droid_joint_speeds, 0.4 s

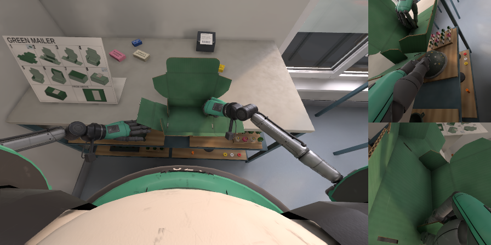R joints 13 39 -42 98 56 -32 -51, 447 -101 799, 39 4 -92, 32 93 17, 0, tips 15 38 122, 21 49 125, 5 49 123, -12 50 121, -27 52 109. L joints 8 78 -54 109 110 -20 -70, 296 258 785, 3 -8 -100, -48 88 -8, 29, tips 56 -104 74, 27 -143 97, 5 -153 104, -18 -145 97, -39 -121 88. Torso joints 347. Base. Head 2 60. Camera 77 4 1385, 47 2 -88, 4 -100 0

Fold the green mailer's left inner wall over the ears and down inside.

[0.00, 0.00, 0.00, 0.00, 0.00, 0.00, 0.00, 1.00, 0.000, 0.000, 0.000, 0.000, 0.000, 0.000, 0.000, 0.000, 0.000, 0.000, 0.000, 0.000, 0.000, 0.000, 0.000, 0.41, -0.28, 0.14, -0.19, -0.22, -0.91, -0.12, 0.69, 0.000, 0.000, 0.000, 0.000, 0.000, 0.000, -0.003, 0.000, 0.000, 0.000, 0.000, 0.000, 0.000, 0.000, 0.000, 0.000, 0.000, 0.000, 0.000, 0.00, 0.00]
